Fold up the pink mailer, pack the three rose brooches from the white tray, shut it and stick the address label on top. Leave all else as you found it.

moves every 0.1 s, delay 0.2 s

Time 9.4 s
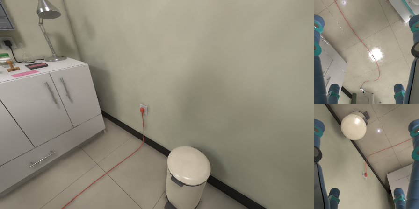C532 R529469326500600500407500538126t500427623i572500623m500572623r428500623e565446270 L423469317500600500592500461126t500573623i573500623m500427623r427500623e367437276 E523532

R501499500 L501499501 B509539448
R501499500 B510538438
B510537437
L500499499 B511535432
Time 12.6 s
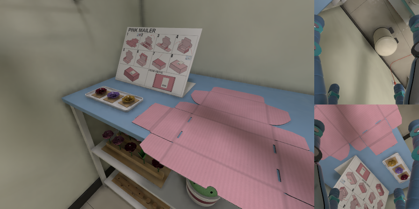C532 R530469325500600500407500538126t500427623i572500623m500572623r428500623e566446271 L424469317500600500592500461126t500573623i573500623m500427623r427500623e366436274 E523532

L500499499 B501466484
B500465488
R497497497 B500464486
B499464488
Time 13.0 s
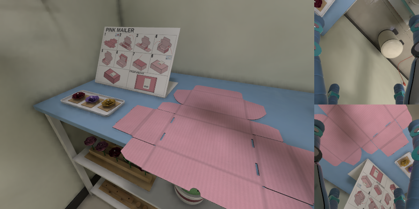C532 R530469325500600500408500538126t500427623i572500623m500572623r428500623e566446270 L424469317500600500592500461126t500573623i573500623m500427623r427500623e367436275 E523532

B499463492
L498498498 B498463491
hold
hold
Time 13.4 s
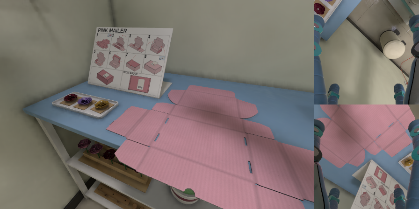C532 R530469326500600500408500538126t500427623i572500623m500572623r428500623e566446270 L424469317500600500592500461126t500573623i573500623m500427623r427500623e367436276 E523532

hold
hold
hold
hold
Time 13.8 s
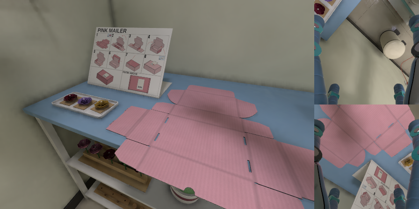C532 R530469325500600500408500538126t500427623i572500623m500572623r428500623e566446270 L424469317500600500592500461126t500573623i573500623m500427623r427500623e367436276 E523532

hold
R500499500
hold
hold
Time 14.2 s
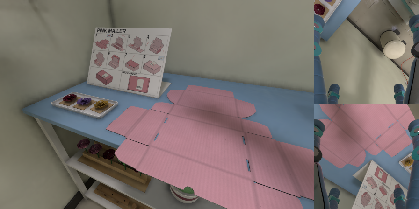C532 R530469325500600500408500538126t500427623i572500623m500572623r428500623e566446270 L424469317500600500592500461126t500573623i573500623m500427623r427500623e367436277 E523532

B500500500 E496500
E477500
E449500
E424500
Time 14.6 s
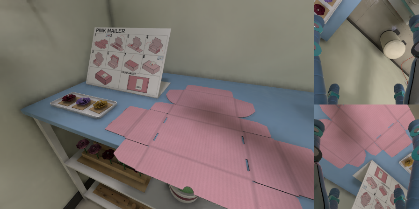C532 R529469326500600500407500537126t500427623i572500623m500572623r428500623e566446271 L423469316500600500592500462126t500573623i573500623m500427623r427500623e367436275 E522532

E417500
E433500
hold
L500499499
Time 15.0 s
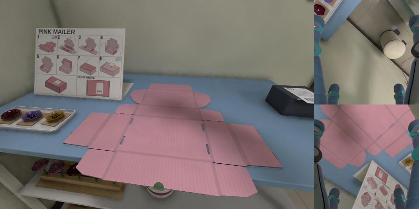C532 R500469330500600500400500508126t500427623i572500623m500572623r428500623e551446289 L401469290500600500600500490126t500573623i573500623m500427623r427500623e359436235 E505532

hold
hold
hold
hold
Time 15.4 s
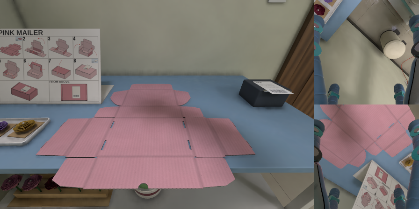C532 R490469330500600500400500499126t500427623i572500623m500572623r428500623e545446293 L395469281500600500600500500126t500573623i573500623m500427623r427500623e359437221 E500532

hold
R499497499 L500497499
R500491499e499493499 L500491499e500492499
R500484499e500485499 L500484498e501483497
R500477499e500479498 L500478498e502475496
R500473499e498476497 L500473499e504471496
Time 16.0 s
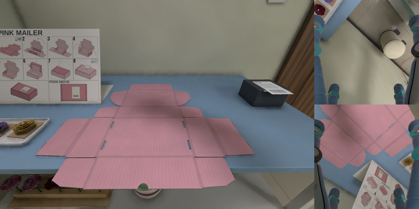C532 R490469330500600500400500499126t500427623i572500623m500572623r428500623e545445293 L395468280500600500600500500126t500573623i573500623m500427623r427500623e359436221 E500532

R500473499e498476498 L500473500e504471497
R500476499e499478499 L500476500e503473497
R500478499e500479499 L500478499e502475497
R500479499e500480500 L500479499e501477498
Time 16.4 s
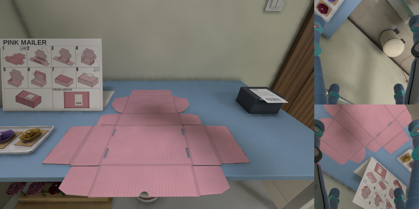C532 R490467330500600500400500499126t500427623i572500623m500572623r428500623e544444292 L395467280500600500600500500126t500573623i573500623m500427623r427500623e361433220 E500532

R500477499e499479499 L500477499e502476498
R500479499e499480499 L500478499e502477498
R500481499e500482500 L500480499e501479499
R500480500e500482500 L500480499e501479499
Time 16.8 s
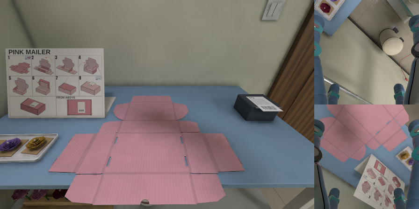C532 R490467330500600500400500499126t500427623i572500623m500572623r428500623e543444292 L395467280500600500600500500126t500573623i573500623m500427623r427500623e362432219 E500532

R500481500e501482501 L500482500e500480499
R500487499e503487502 L500487500e498485500
L500495499e498493500
Le499499500
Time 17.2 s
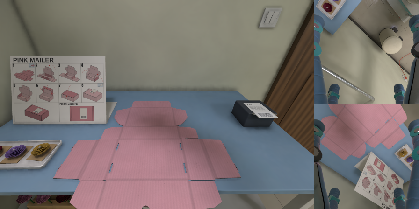C532 R490468330500600500400500499126t500427623i572500623m500572623r428500623e543445291 L395468280500600500600500500126t500573623i573500623m500427623r427500623e362431218 E500532

hold
hold
hold
hold
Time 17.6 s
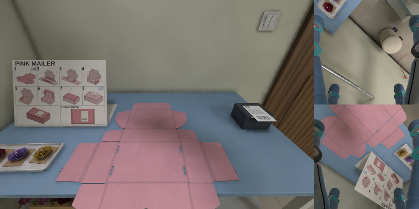C532 R490470330500600500400500499126t500427623i572500623m500572623r428500623e544446292 L395470280500600500600500500126t500573623i573500623m500427623r427500623e362432218 E500532

L499499501501499499500
L496501505502496498500
L491504509503493496500
L487507514503490494500e492516503
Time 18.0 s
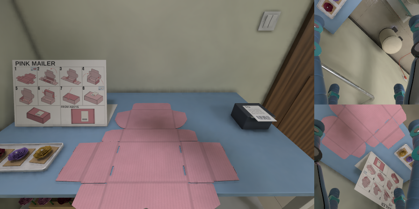C532 R490470330500600500400500499126t500427623i572500623m500572623r428500623e544446292 L395469281501600500600499500126t500573623i573500623m500427623r427500623e361432218 E500532

L485511518504487493500e491519505
L485516523504484492500e488527508
L486521528504483490500e487535515
L488527533502482490500e489537521
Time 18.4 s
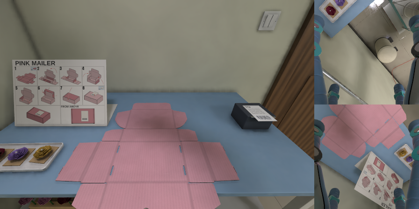C532 R490469330500600500400500499126t500427623i572500623m500572623r428500623e544446292 L390473287508599506599491515126t500573623i573500623m500427623r427500623e358439220 E500532

L493532539501482490500e493537528
L502536543500482491500e497538533
L510540545498483492500e502536538
L520541547497485495500e509532546
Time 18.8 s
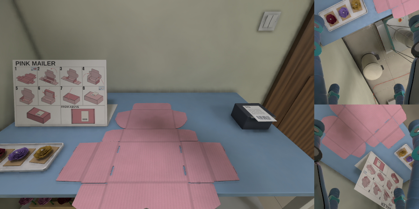C532 R490470330500600500400500499126t500427623i572500623m500572623r428500623e544446292 L386484301521597513589476539126t500573623i573500623m500427623r427500623e353454229 E500532

L529540548497487497500e514529549
L538538546497489500500e520523549
L543535543497491503500e526515550
L546530540498493506500e530509548
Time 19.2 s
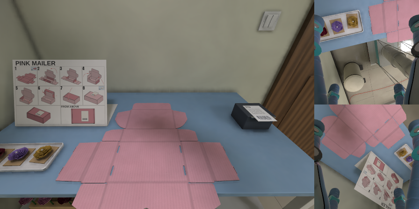C532 R490470330500600500400500499126t500427623i572500623m500572623r428500623e544446292 L394502322527595514575471559126t500573623i573500623m500427623r427500623e357469248 E500532

L548524536500495507500e533504545
L546519530502496508500e533501539
L542513526503497509500e534497535
L536510521504498509500e531494529
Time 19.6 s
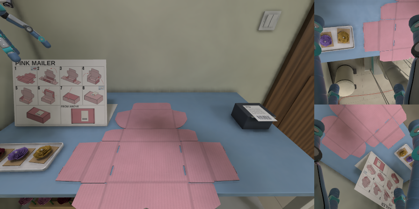C532 R490469330500600500400500499126t500427623i572500623m500572623r428500623e544446292 L413516340519597512570478568126t500573623i573500623m500427623r427500623e369473269 E500532

L531506517505499508500e527493523
L524503513504499507500e521495515
L517500509503499505500e518496513
L510500504502500503500
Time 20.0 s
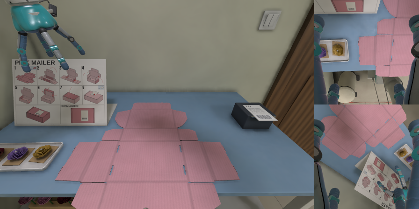C532 R490469330500600500400500499126t500427623i572500623m500572623r428500623e543445292 L429520350506598517570484569126t500573623i573500623m500427623r427500623e383470282 E500532

L504500501502500502500
hold
L500498498500500500500
hold
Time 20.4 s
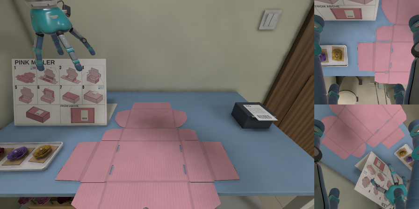C532 R490469330500600500400500499126t500427623i572500623m500572623r428500623e544445292 L433521353500598521571485569126t500573623i573500623m500427623r427500623e388469285 E500532

Re502500502 Le500500500
R500502499e502503502 L499501499e500503500
R500508499e501509501 L500508499e500510500
R501516499e501517500 L500517499e500518500
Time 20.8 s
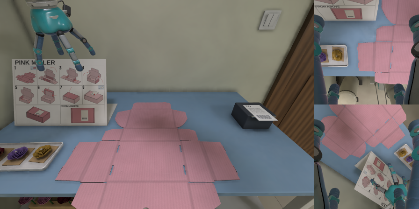C532 R490469330500600500400500499126t500427623i572500623m500572623r428500623e544446292 L433522353500598521571486569126t500573623i573500623m500427623r427500623e388470285 E500532

R501521499e501522501 L500521499e500523500
R500526499e502527502 L500525499e499527500
R500524499e502526502 L500524499e500526500
R500520499e501522501 L500521499e500523500
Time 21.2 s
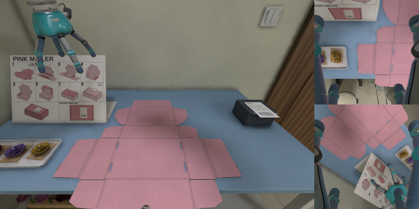C532 R490470330500600500400500499126t500427623i572500623m500572623r428500623e544446292 L433523353500598521571485569126t500573623i573500623m500427623r427500623e388471286 E500532

R500518499e500520501 L500518499e499521500
R500518499e501520501 L500518499e499520500
R500518498e501519501 L500517499e500519500
R501518499e501520501 L500518499e499521501
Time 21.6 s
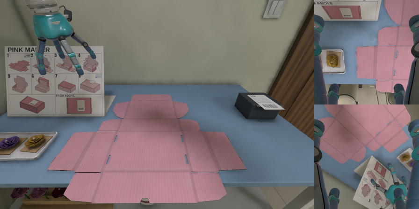C532 R490471330500600500400500499126t500427623i572500623m500572623r428500623e545447293 L433524353500598521571486569126t500573623i573500623m500427623r427500623e387472286 E500532

R500518499e500521501 L500519499e499523501
R500518499e500520501 L500518499e499522501
R500515498e499518500 L500514499e499520501
R500507498e499511500 L500507499e498513502
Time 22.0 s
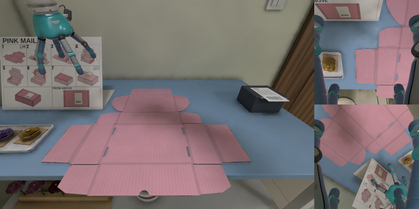C532 R490471330500600500400500499126t500427623i572500623m500572623r428500623e545448293 L433524353500598521571485569126t500573623i573500623m500427623r427500623e387474286 E500532

hold
hold
hold
hold
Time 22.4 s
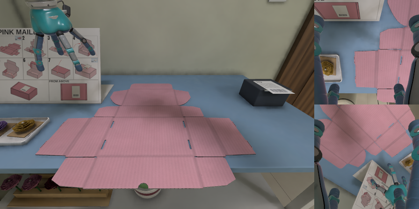C532 R490469330500600500400500499126t500427623i572500623m500572623r428500623e545445293 L433521353500598521571485569126t500573623i573500623m500427623r427500623e387471286 E500532

hold
R504505500501502500500t500508500i492500500m500492500r508500500 L500502499t500492500i491500500m500509500r509500500
R509511502501503500500t500512500i488500500m500488500r512500500e518504505 L500506499t500488500i488500500m500512500r512500500
R515517505501505500500t500511500i489500500m500489500r511500500e526502506 L501510499t500489500i489500500m500511500r511500500
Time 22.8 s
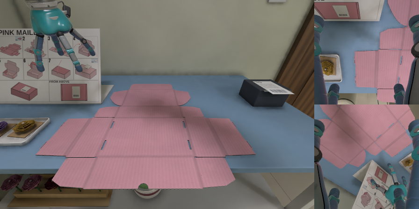C532 R490469330500600500400500499126t500427623i572500623m500572623r428500623e545445293 L433522353500598521571485569126t500573623i573500623m500427623r427500623e387471286 E500532

R519522506502507500500t500509499i490500499m500490499r510500499e530502507 L501511499t500491499i490500499m500510499r510500499
R523529507502509500500t500506500i490500500m500490500r510500500e536505506 L500514498t500494500i489500500m500511500r511500500
R528535508502510500500t500505500i489500500m500489500r511500500e538509506 L500517499t500495500i489500500m500511500r511500500
R532539510503511501500t500505500i488500500m500488500r512500500e540517506 L500519499t500495500i488500500m500512500r512500500
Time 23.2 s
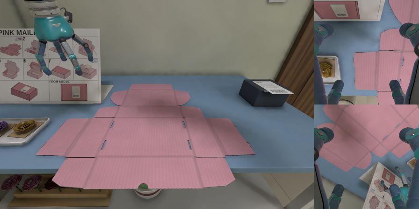C532 R495476332500600502400500506106t500440623i559500624m500559624r441500624e554447296 L433526353500598521571485569106t500560623i560500623m500440623r440500623e387473286 E500532

R533541511503512501500t500506500i489500500m500489500r511500500e539522504 L500521499t500494500i488500500m500512500r512500500
R533542511503513501500t500508500i489500500m500489500r511500500 L500521499t500492500i488500500m500512500r512500500
R532542511503513501500t500508500i490500500m500490500r510500500 L500521499t500491500i494500500m500506500r506500500
R533542511503512501500t500509500i495500500m500495500r505500500 L500520499t500491500i495500500m500505500r505500500
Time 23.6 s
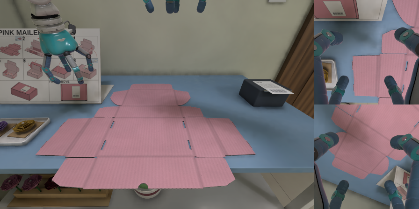C532 R508493337500600506403498522086t500447623i546500623m500546623r454500623e571453298 L433534353500598520571486569086t500553623i546500623m500454623r454500623e387478286 E500532

R533541511503512501500t500508500i496500500m500496500r504500500 L500518499t500492500i496500500m500504500r504500500
R533542510504512501500t500503500 L500515499t500499500i498500500m500502500r502500500
R533542510504512501500t500506499i487500497m500487497r513500497 L500513498t500493499i487500497m500513497r513500497
R533541511503512501500t500503500i499500500m500499500r501500500 L500509499t500497500i499500500m500501500r501500500
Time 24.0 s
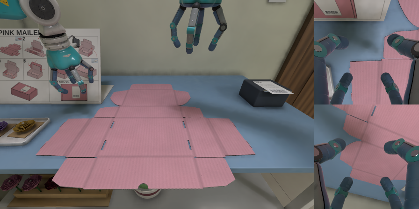C532 R522512342500599511409495540068t500457623i538500623m500538623r462500623e584464298 L433543353500598520571485569068t500543623i539500623m500461623r461500623e388482285 E500532

R533541511503512502500t500508499i491500498m500491498r509500498 L500507499t500495500
R532540510503512502500t500502500i505500501m500505501r495500501 L500504499
R529537509503511502500
R525531508503509501500
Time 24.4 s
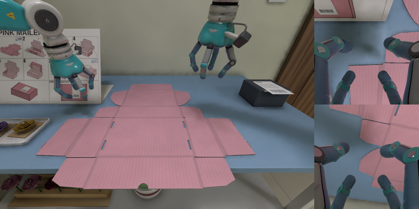C532 R537531348500599516417491556057t500463623i532500623m500532623r468500623e594474295 L434548353500598521570485569059t500538623i534500623m500466623r466500623e389485285 E500532

R521526507503507501500
R516519505502506501500
R511513503501504501500
R506506501501502501500
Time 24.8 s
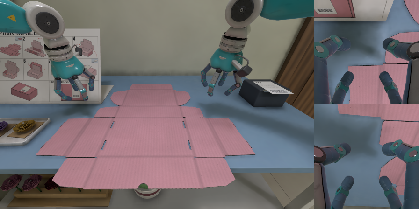C532 R547545352500598519426487566059t500464623i536500623m500536623r464500623e600482292 L434549353500598521570485569060t500537623i536500623m500464623r464500623e389485285 E500532

hold
hold
R499498499
hold
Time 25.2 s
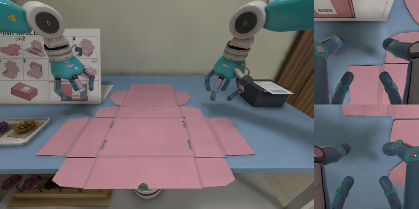C532 R551549353500598521429485569059t500464623i536500623m500536623r464500623e601484291 L434549353500598521570485569060t500537623i536500623m500464623r464500623e389485285 E500532

hold
R500497499 L500498499
R499497498 L500497498
hold
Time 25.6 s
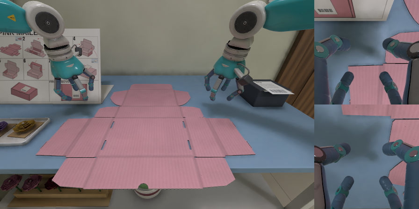C532 R551549353500598521429485569059t500464623i536500623m500536623r464500623e601484291 L433549353500598521570485569060t500537623i536500623m500464623r464500623e389485285 E500532

R500498499
hold
hold
R499513500 L500513499
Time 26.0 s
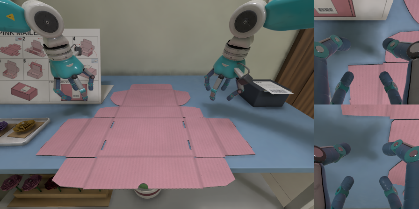C532 R550549353500598521429485569059t500464623i536500623m500536623r464500623e601484291 L433549352500598521570485569060t500537623i536500623m500464623r464500623e389485285 E500532

R497529501 L500529499
R497536502 L500536500
R497532502 L500533500
R498522501 L500522499
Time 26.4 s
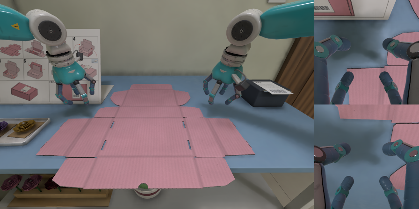C532 R550555353500598521429485569059t500464623i536500623m500536623r464500623e599487291 L433555352500598521570485569060t500537623i536500623m500464623r464500623e390488285 E500532

R499512499 L500512498
R500506499 L500506499
R501506499 L500507499
hold
